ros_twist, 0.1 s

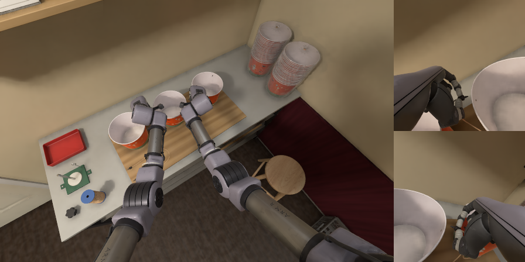R 729 -115 145, 26 13 -96, 94 -24 22, 0, tips 16 36 108, 21 53 110, 5 45 62, -12 43 56, -28 40 51. L 726 120 144, 22 -8 -97, -93 -33 -18, 0, tips 14 -37 108, 21 -54 110, 5 -45 63, -12 -43 55, -28 -41 51. Base. Camera 219 -15 859, 41 -10 -91, -24 -97 0

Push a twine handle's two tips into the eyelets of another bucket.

right_twist: {linear: {x: 0.004, y: 0.014, z: -0.057}, angular: {x: 0.03, y: 0.00, z: 0.09}}
right_gripper: {position: 0.000}
right_thumb: {thumb_x: -0.010, thumb_y: -0.001, thumb_z: 0.002}
right_index: {index_x: 0.000, index_y: 0.000, index_z: 0.000}
right_middle: {middle_x: 0.000, middle_y: 0.000, middle_z: 0.000}
right_ring: {ring_x: 0.000, ring_y: 0.000, ring_z: 0.000}
right_little: {little_x: 0.000, little_y: 0.000, little_z: 0.000}
left_twist: {linear: {x: 0.003, y: -0.005, z: -0.045}, angular: {x: -0.03, y: 0.05, z: 0.08}}
left_gripper: {position: 0.000}
left_thumb: {thumb_x: 0.000, thumb_y: 0.000, thumb_z: 0.000}
left_index: {index_x: 0.000, index_y: 0.000, index_z: 0.000}
left_middle: {middle_x: 0.000, middle_y: 0.000, middle_z: 0.000}
left_ring: {ring_x: 0.000, ring_y: 0.000, ring_z: 0.000}
left_little: {little_x: 0.000, little_y: 0.000, little_z: 0.000}
cmd_vel: {linear: {x: 0.000, y: 0.000}, angular: {z: 0.00}}
